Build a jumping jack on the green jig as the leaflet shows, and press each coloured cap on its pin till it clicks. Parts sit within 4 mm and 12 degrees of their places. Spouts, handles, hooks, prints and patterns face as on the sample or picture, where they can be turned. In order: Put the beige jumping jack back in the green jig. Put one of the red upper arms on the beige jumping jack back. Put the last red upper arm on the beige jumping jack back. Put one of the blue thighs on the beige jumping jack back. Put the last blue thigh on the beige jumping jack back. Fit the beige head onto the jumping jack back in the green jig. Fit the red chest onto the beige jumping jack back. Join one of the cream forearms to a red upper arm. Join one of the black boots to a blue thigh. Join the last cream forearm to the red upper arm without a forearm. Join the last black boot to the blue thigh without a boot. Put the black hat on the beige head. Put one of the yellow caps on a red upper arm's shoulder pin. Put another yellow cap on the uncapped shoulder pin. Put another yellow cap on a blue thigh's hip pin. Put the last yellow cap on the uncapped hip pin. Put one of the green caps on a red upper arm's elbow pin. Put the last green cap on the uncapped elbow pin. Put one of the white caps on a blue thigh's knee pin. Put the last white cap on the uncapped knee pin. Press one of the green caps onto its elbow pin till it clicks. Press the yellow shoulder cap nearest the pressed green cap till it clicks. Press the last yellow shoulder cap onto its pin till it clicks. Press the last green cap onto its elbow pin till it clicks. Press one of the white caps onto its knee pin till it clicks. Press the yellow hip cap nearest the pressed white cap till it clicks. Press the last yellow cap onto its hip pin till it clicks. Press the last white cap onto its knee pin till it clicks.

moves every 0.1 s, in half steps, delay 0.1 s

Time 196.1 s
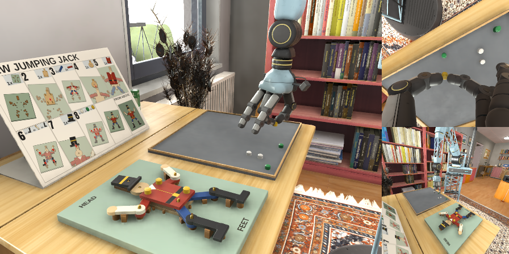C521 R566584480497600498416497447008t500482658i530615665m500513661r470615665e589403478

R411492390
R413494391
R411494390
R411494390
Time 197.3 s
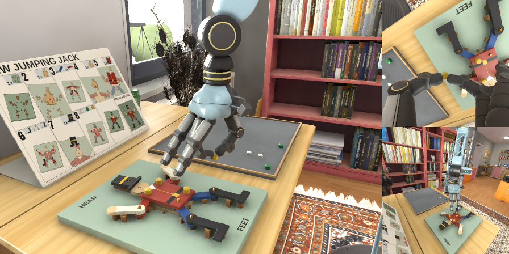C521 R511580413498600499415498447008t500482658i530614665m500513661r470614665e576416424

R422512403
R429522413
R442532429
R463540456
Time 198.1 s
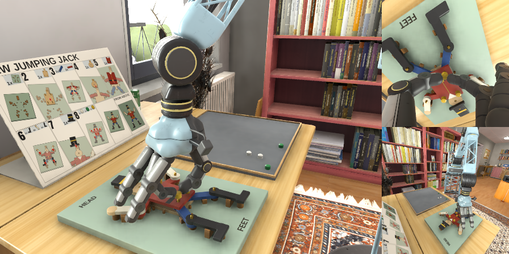C521 R492589389498600499416498447008t500482658i530614665m500513661r470614665e568435408

hold
hold
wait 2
R500502503
hold
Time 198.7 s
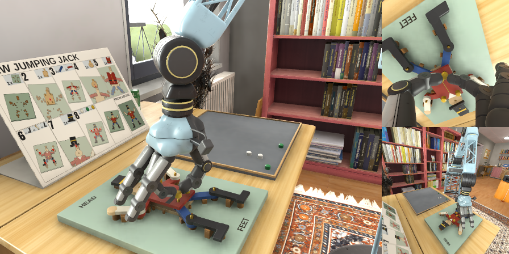C521 R492589389497600499416497447008t500482658i530614665m500513661r470614665e568435409

hold
hold
R500508500
R500514500
R500516500
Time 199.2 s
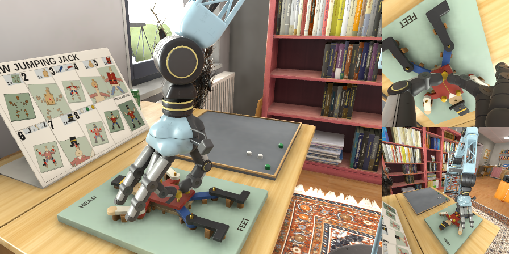C521 R492589390497600499416497447008t500482658i530614665m500513661r470614665e567435409

R500514500
hold
hold
R500502500
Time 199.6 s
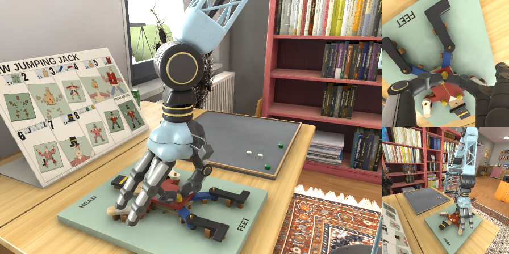C521 R492592390497600499416497447008t500482658i530614665m500513661r470614665e567436409

hold
Rt500501500
R500504500m500499500
Rt500499500m500501500
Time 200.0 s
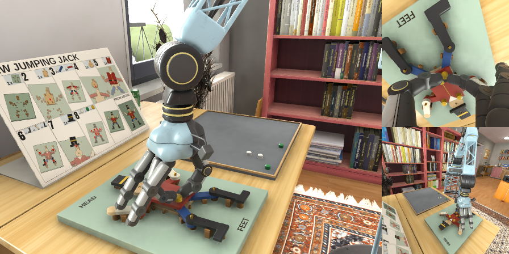C521 R492592390497600499416497447008t500482658i530614665m500513661r470614665e567436409

hold
Rt500499500m500502500
Rt500498500m500502500
Rt500496500m500504500
Rt500496500i500504497m500505500r500504497
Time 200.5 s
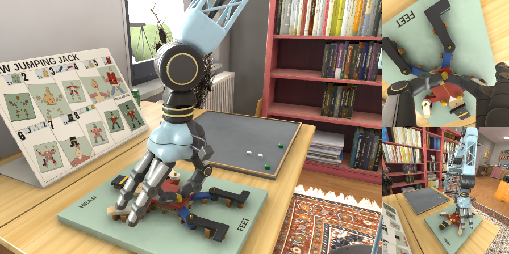C521 R492592390497600499416497447011t500481658i530614665m500515661r470614665e567437409

Rt500498500i500507494r500507494
Ri500508494r500508494
R500500500i500506495r500506495
R507482505500502500500i500504497r500504497
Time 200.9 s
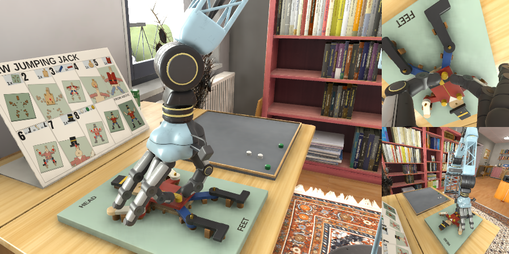C521 R492592390497600499416497447018t500478658i530620661m500519661r470620661e567437409

R517460514i500502498r500502498
R544452539500506500500m500500499
R571460563500510500500
R592476581500512500500
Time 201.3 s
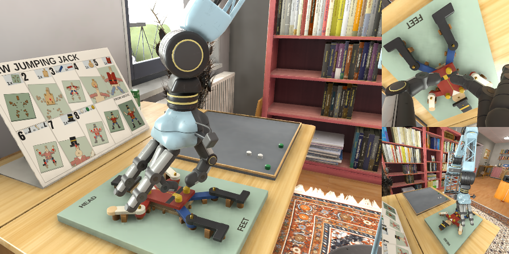C521 R496585393497600499415497448019t500478658i530624658m500520661r470624658e570429411

R603488586500512500500e545424540
R610498591500512497500e541432542
R610502593500514497500e538440547
R608502594501514498500e536446553
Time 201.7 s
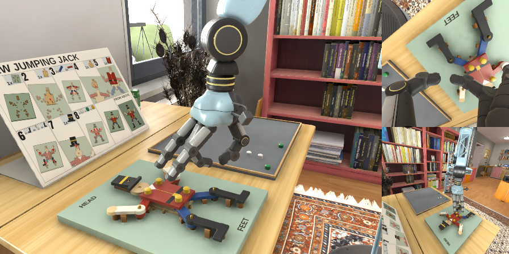C521 R516582410496600498410496456018t500478658i530624657m500520660r470624657e578415419

R608504594501514498500e534450556
R602510588501512498500
R597520581500512497500
R582536571500510497500
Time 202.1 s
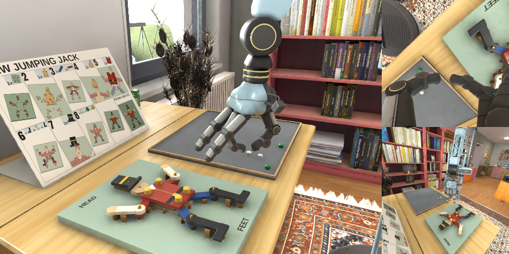C521 R538582428496600499407496464018t500478658i530624657m500520660r470624657e582407431

R567548558501508498500
R541556536501506498500
R520554514
R505536503
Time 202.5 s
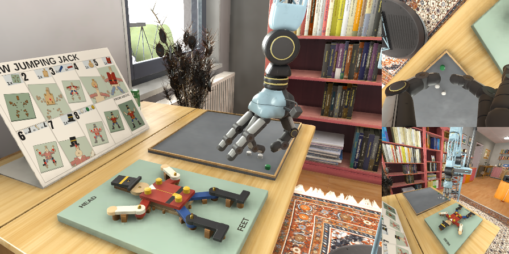C521 R552590440496600499405496470018t500478658i530624657m500520660r470624657e578410441

R500516500
hold
hold
R499516502
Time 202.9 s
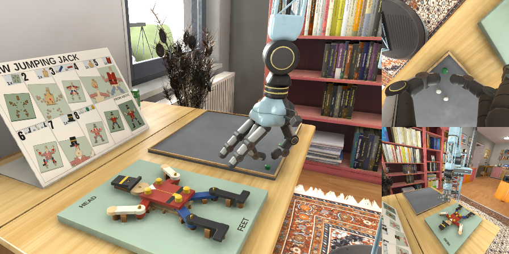C521 R553595440497600499404497471018t500478658i530624657m500520660r470624657e575414442

R500528500
R500532500
R500526500
R502516501
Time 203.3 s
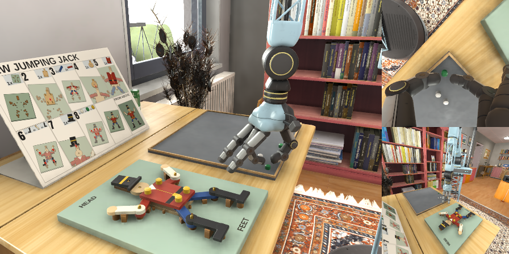C521 R553599440497600499404497471018t500478658i530624657m500520660r470624657e572417442

R500508500
hold
hold
Rt500502499m500499500
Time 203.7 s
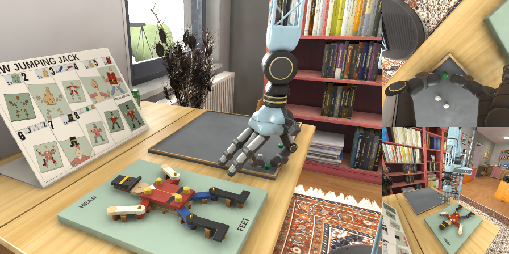C521 R553601440497600499404497471018t500478658i530624657m500519660r470624657e570419443

Rt500505499m500495500
hold
Rt500504500m500495500
Rt500503500m500495500
Rt500503500m500495500
Rt500499500m500499500
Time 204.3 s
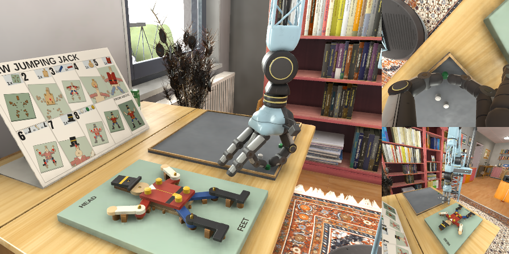C521 R553601440497600499404497471008t500483658i530624657m500514660r470624657e570419443

Rt500500499i500496503m500498498r500496503
Rt500502499i500494505m500497498r500494505
Ri500494505r500494505
R500500500i500495504r500495504
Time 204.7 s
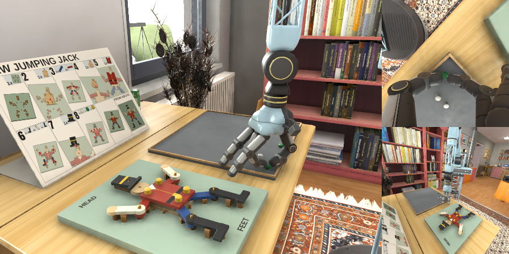C521 R553601440497600499404497471008t500482658i530621660m500513660r470621660e570419443

R500490500i500496503r500496503
R500476500
R500448500
R494426498
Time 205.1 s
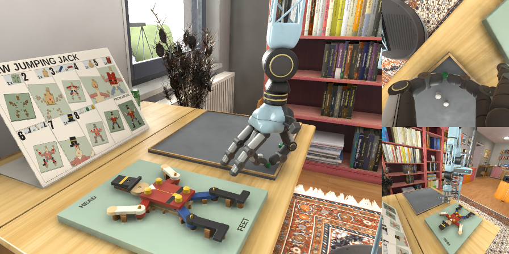C521 R553598440497600499404497471008t500483658i530616664m500513660r470616664e572417442

R462422488
R425434474i500499501r500499501
R391458459
R375478455
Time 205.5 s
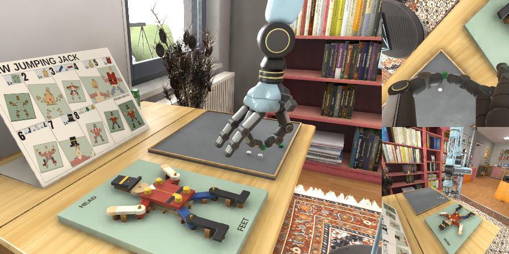C521 R546583438497600499404496471008t500483658i530615664m500513660r470615664e582406438

R366492451
R361500450
R363506451
R369510453e465552463
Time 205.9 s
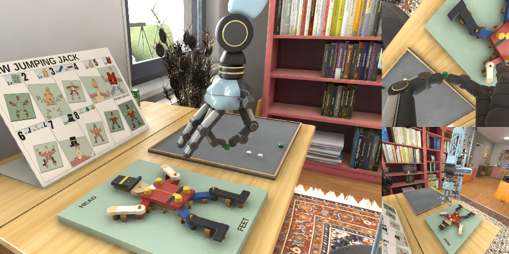C521 R519580429498600499404498471008t500483658i530615665m500513660r470615665e578412430

R381518457
R397526461
R429538476
R462544488
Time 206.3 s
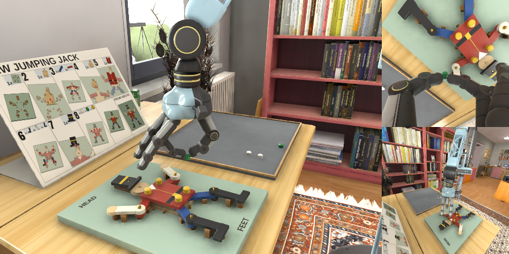C521 R494583420498600500404498471008t500483658i530615665m500513660r470615665e569426423

R486534495
hold
hold
hold
